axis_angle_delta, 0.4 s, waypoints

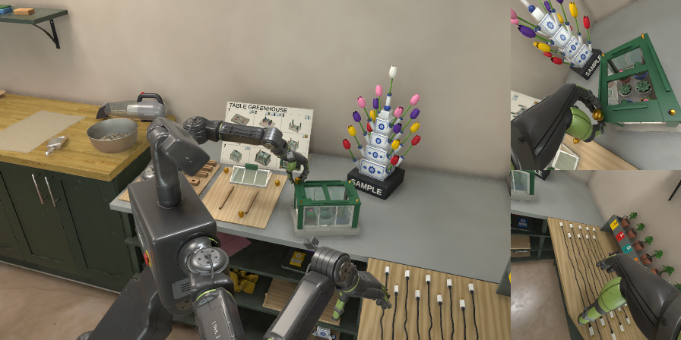R 333 -418 254, 0 0 -100, 100 0 0, 96, tips 15 -12 123, 21 106 124, 4 106 125, -13 107 122, -28 104 102. L 570 234 168, 0 0 -100, -100 0 0, 26, tips 16 -27 124, 24 -67 125, 6 -68 125, -9 -41 61, -21 -40 55. Base. Camera -181 -924 1065, 38 76 -53, 89 -45 -1

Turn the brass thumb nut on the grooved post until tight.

right position: 0.0 0.0 0.0; thumb: 0.0 0.0 0.0
left position: 0.1 0.0 0.1; rotation: 0.00 0.00 1.00 50.0; gripper: 2.7; thumb: 0.0 0.1 0.1; index: 0.0 -0.1 0.0; middle: 0.0 0.1 0.0; ring: 0.0 0.0 0.2; little: 0.0 0.0 0.3
base: 0.0 0.0 0.0
